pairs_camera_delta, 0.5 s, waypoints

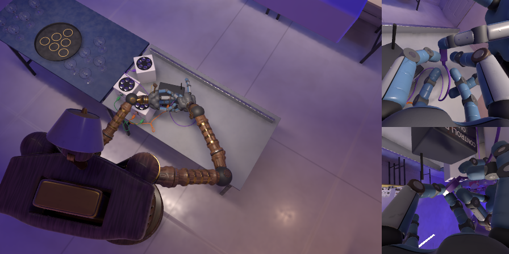R -82 -214 2041, -44 -45 78, -76 -27 -58, 3, tips 0 -13 176, 115 0 177, 1 10 174, -116 0 177. L -117 -181 2052, 93 -1 36, 36 -16 -92, 34, tips 0 26 179, 27 0 179, 0 -27 179, -27 -1 179. Base. Camera 2877, 5 -35 -93

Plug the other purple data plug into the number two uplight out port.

R: position x=+0 y=+0 z=+0 rotation rx=+0.1 ry=+0.0 rz=+0.0 grip=-3 thumb thumb_x=+0 thumb_y=+8 thumb_z=-5 index index_x=+0 index_y=+0 index_z=+0 middle middle_x=-1 middle_y=-11 middle_z=-7 ring ring_x=+0 ring_y=+0 ring_z=+0 | L: position x=+6 y=+0 z=+8 rotation rx=+0.0 ry=-0.2 rz=-0.4 grip=+1 index index_x=+0 index_y=+0 index_z=+0 middle middle_x=+0 middle_y=+0 middle_z=+0 ring ring_x=-1 ring_y=+0 ring_z=+0 | base forward=+0 left=+0 turn_left=+0.0
